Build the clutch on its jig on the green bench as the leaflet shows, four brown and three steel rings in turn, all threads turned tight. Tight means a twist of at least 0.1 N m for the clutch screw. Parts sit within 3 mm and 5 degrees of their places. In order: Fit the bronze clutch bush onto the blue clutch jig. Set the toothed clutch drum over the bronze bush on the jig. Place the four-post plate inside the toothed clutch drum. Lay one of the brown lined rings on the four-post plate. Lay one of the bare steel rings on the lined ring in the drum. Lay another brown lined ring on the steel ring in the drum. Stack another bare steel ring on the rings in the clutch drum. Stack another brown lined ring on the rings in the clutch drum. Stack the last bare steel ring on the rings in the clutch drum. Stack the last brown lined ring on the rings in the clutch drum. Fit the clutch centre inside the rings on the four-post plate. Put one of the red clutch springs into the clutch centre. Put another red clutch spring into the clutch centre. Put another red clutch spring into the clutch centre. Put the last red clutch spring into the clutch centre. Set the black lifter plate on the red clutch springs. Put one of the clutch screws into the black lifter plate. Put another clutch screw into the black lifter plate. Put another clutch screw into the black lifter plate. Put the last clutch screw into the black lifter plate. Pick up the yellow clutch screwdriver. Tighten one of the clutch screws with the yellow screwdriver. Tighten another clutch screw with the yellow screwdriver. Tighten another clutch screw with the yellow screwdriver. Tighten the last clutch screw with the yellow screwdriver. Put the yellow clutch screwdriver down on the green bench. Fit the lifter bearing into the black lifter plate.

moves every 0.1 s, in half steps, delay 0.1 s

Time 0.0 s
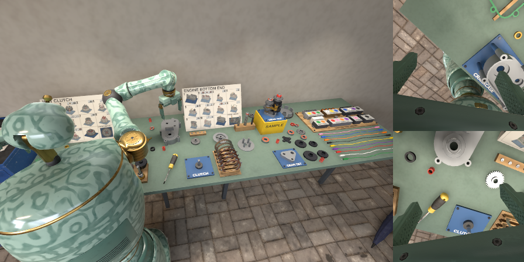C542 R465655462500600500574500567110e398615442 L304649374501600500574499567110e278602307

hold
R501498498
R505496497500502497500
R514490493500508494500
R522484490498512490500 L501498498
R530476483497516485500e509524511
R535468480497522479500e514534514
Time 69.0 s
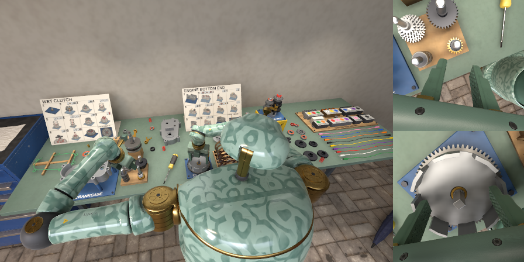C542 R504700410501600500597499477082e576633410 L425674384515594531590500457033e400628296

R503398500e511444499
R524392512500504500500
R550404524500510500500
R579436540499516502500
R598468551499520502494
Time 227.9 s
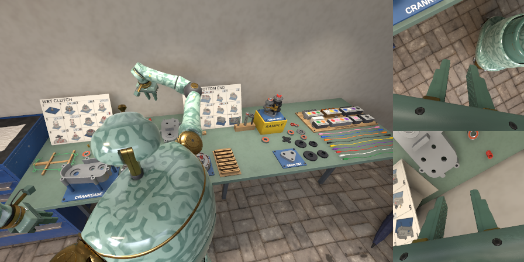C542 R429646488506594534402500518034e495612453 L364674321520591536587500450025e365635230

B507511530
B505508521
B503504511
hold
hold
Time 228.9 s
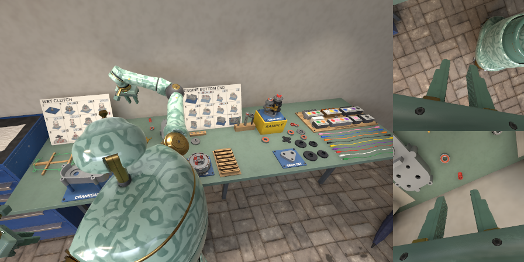C542 R406646479502594534400500507034e475612451 L359674307517591538591501459025e368635217

R503518513
R504538529
R506566552
R509584567
R509594576
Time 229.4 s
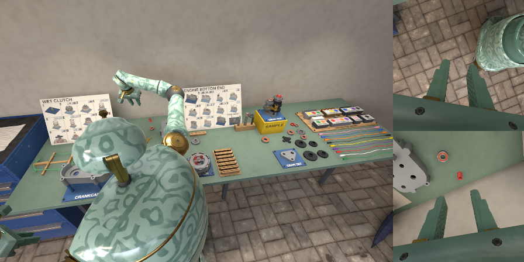C542 R407656487502594534400500508034e476616452 L359674307517591538591501459025e368635217

R508596577501502498500
R508598577
R507598576
R508596577
R508588572
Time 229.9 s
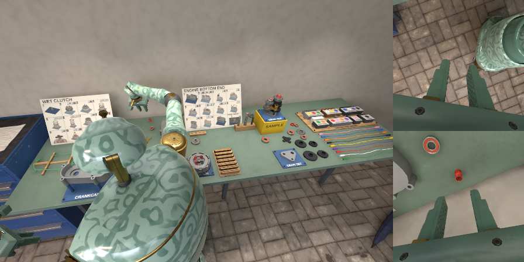C542 R408682507504594533400501509034e471626453 L359674307516591538591501459025e368635216

R506568555
R503546537
R503520518
R500506506
hold
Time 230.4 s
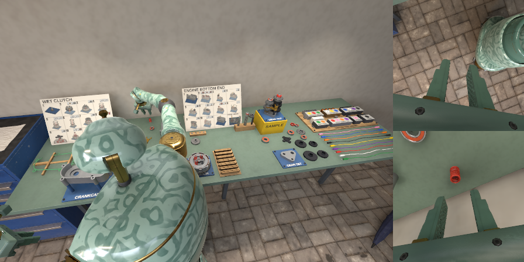C542 R409695517503594533400500509034e462634451 L359674307517591538591501459025e368635217

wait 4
R500496500
hold
R501498498
hold
R502502501
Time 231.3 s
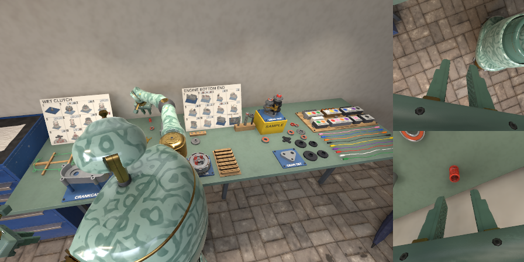C542 R409695517503594534400500509034e462634451 L359674307517591538591501459025e368635217

R502518504
R503538505
R505552507
R505554507
R502546504
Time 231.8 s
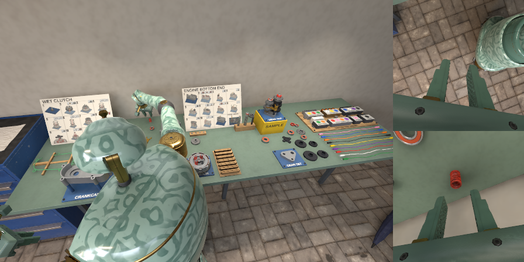C542 R410702518503594534400500509034e461637451 L359674307517591538591501459025e368635217

R502534501
R500518500
R503506500501500498466
R500498500
hold
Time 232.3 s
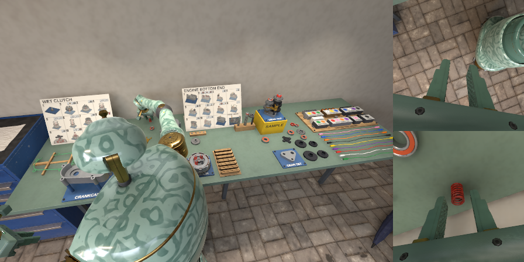C542 R410710519503594534400500509019e458642450 L359674307517591538591501459025e368635217

hold
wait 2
R501494498
R501476498
R501450498
R501416498
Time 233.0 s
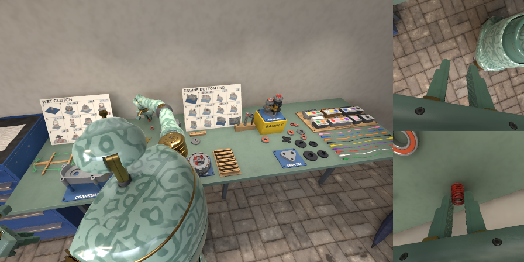C542 R410708519503594534400500509017e459640450 L359674307517591538591500459025e368635217

R498388496499500502500
R492376488
R479380475
R453404453500502500500
R430432431500504500500
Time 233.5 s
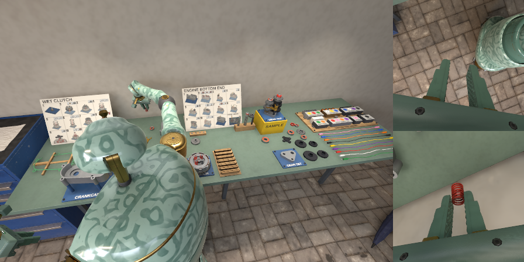C542 R408681516503594534400500508017e463628451 L359674307517591538591501459025e368635217

R415462415500504500500
R408484410498504499500
R407496409498504499500
R407500406499504502500
R412500403
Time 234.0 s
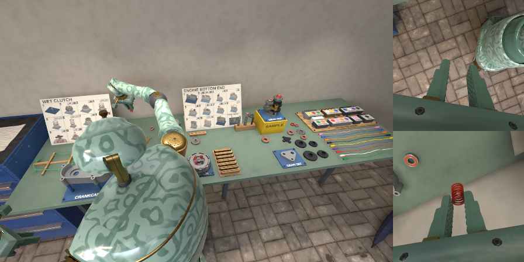C542 R387671495505594534401500512017e451622447 L359674307517591538591501459025e368635217

R418498399500504500500
R428498393500504500500
R440500384500504500500
R460500377499504502500
R478500374499504502500
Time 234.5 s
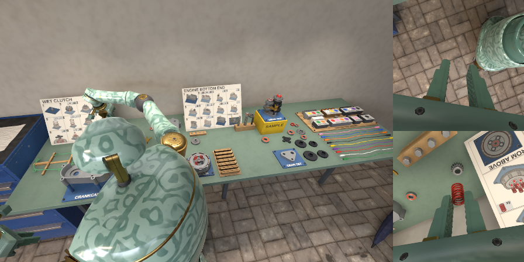C542 R367671468505594534401500515017e437621440 L359674307517591538591500459025e368635217

R502498374497504500500
R522500372497504500500
R542500376497504500500
R556500380498504499500
R566500388498504499500
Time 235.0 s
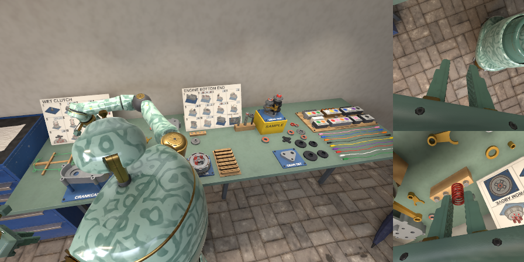C542 R369672435506594534402499519017e436619439 L359674307517591538591500459025e368635217

R571500390498504499500
R576500391498504499500
R577500393498504499500
R576500394497504497500e483492486
R571500400497504497500e479486482
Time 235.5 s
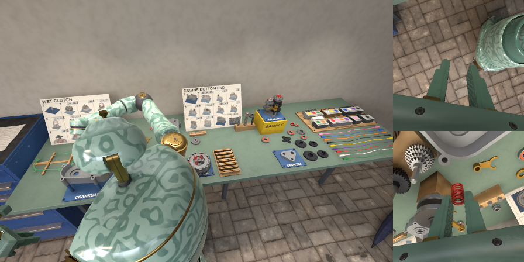C542 R387671407506594534402499522017e437618439 L359674307517591538591500459025e368635217

R554500423
R538500448498502499500
R519500474
hold
hold
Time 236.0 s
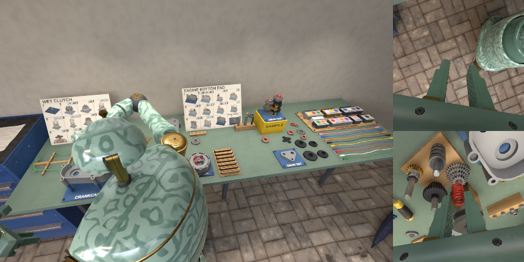C542 R400671390508594533403500524017e432617435 L359674307517591538591500459025e368635217

hold
B499499499
B495495496
B490490492
B485484488
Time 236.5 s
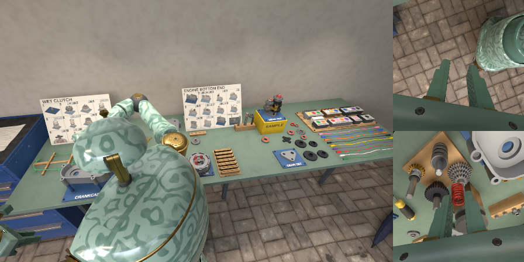C542 R401672391509594533403501525017e433617436 L360674308517591538591500458025e369635217

B480479484
B475474481
B471471477
B467467474
B464464471
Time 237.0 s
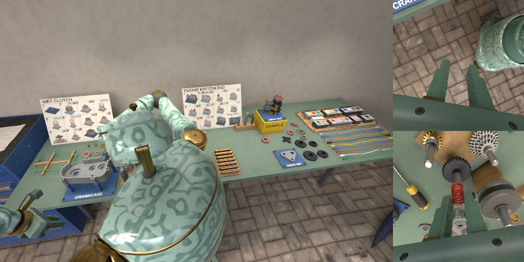C542 R424672402511594532405501531017e456617444 L377674322520591537588500452025e378635229

B462461470
B460459468
B459459467
B458458467
B459459468
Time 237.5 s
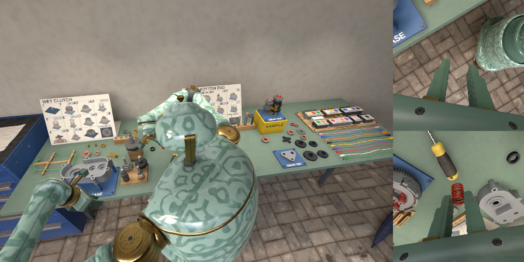C542 R462672416514594530409500542017e497617454 L406674343523591534582500443025e396635250

B460459468
B462462469
B464464472
B467467474
B471471478
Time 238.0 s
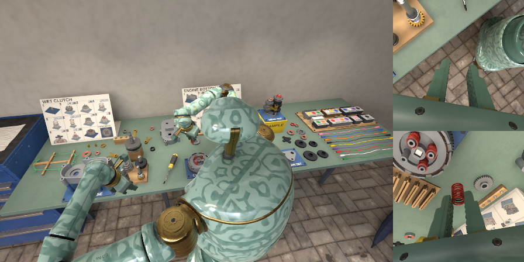C542 R500672426518594528414500551017e540617460 L437674359527591532575500434025e417635268

B476476481
B481480485
B486485488
R498500499 B491490492
hold
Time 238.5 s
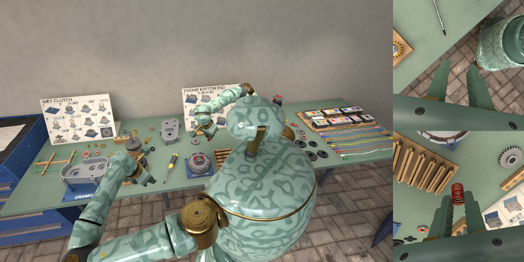C542 R521672430519594527417500556017e565617461 L454674366529591530571501430025e430635278

hold
hold
hold
hold
R493506484
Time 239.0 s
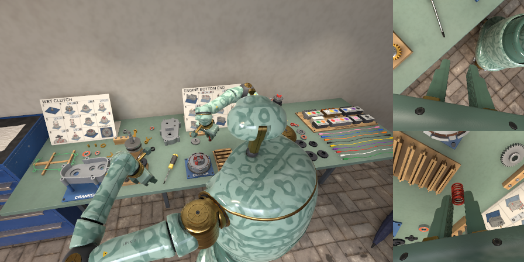C542 R521672430519594527418500557017e567617461 L454674367529591530571501430025e431635279

R481518466
R468530445
R460536427
R456542419500502503500
R458542426e427526459
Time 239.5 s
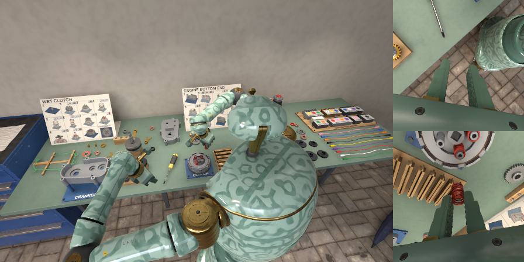C542 R515678417520594528418501557017e555622457 L454674367529591530571501430025e431635279

R473540451e454520471
R488534477
R498522493
hold
hold
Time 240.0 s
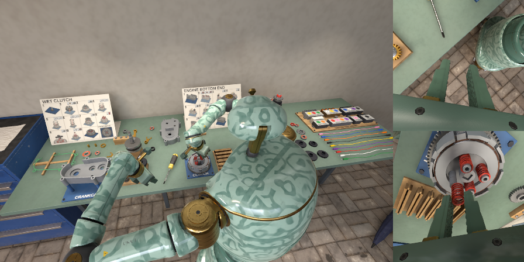C542 R510686408519594527418500558017e544627450 L454674367529591530571501430025e431635279

hold
hold
R504502498501502498500
R505504497
R505504497500502497500
R504506498498502499500
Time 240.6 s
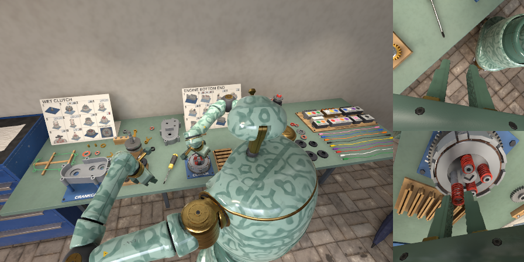C542 R510687408520594527419500558017e544628450 L454674367529591530571501430025e431635279

R503508500500502500500
R503510500
R500510500
R500510500
R500510500
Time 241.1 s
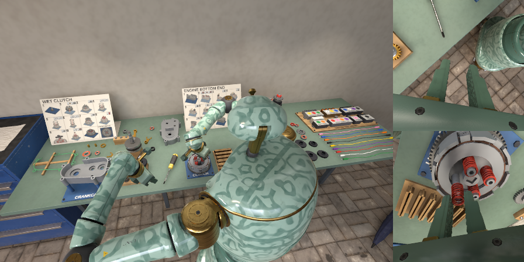C542 R511689407521594527419501559017e544630450 L454674367529591530571501430025e431635279

R500510500
R500510500
R500510500
R500510500
R500510500
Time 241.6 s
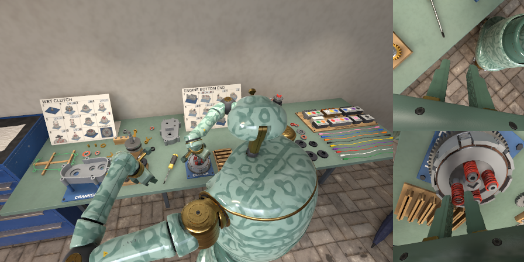C542 R511692407521594527419501559017e544631450 L454674367529591530571501430025e431635279

R500510500
R500510500
R500510500
R500510500
R500510500
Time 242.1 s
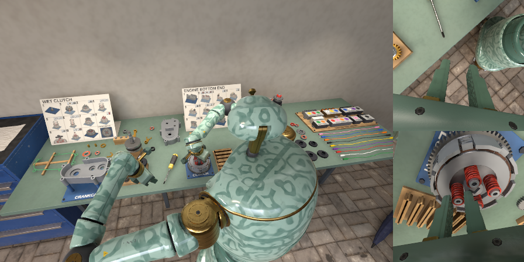C542 R511695407521594527419501559017e544633450 L454674367529591530571501430025e431635279

hold
R502504501
hold
hold
R500500500
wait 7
R500500500500500500510
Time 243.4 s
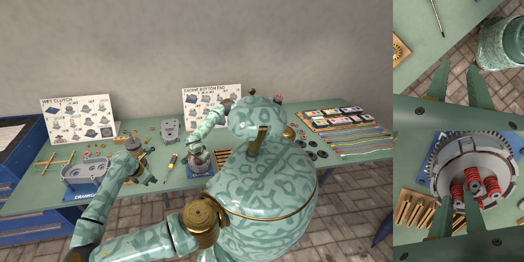C542 R511695407521594527419501559017e544634450 L454674367529591530571501430025e431635279

R500500500500500500508
hold
hold
R503494500
R503474500
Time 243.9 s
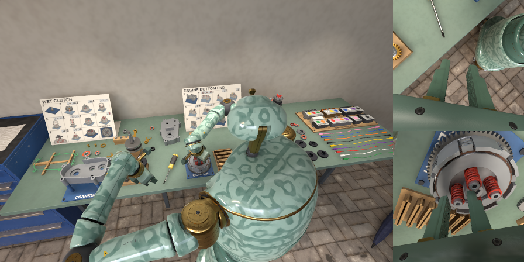C542 R511695407521594527419501559025e543634450 L454674367529591530571501430025e431635279

R511456509499508502500
R537448534496528505500
R566448561494548508500
R583452578492560509500
R587454583491566511540
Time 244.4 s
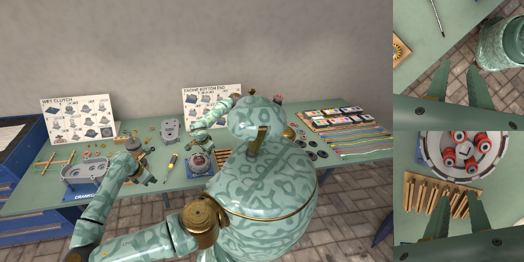C542 R519684416522596519435500576025e554630457 L454674367529591530571501430025e431635279

R587456583493568512540
R587456583495568512538
R588456585497568510500
R587456586498568512500
R587456586501568511500
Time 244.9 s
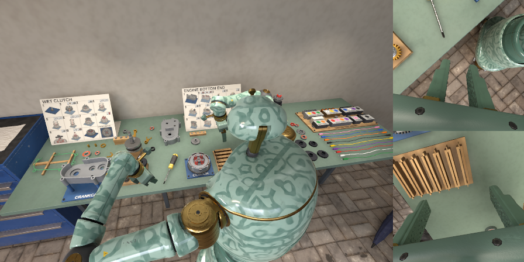C542 R541673438517598501490501600083e594629466 L454674367529591530571501430025e431635279

R586456588503568513500
R584456589504566511500
R584456589505568512500
R583458588507566511500
R577460583508560509500
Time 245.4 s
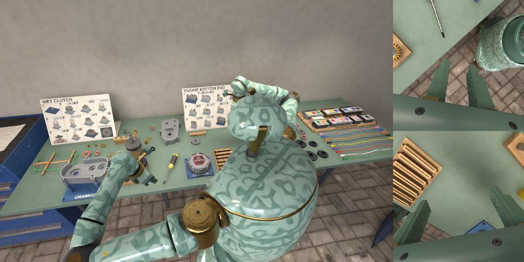C542 R562662461504600497548501588083e627628457 L454674367529591530571501430025e431635279

R559470563506546505500
R541480542505532504500
R519490521503516500500
R506496508501506498500
hold
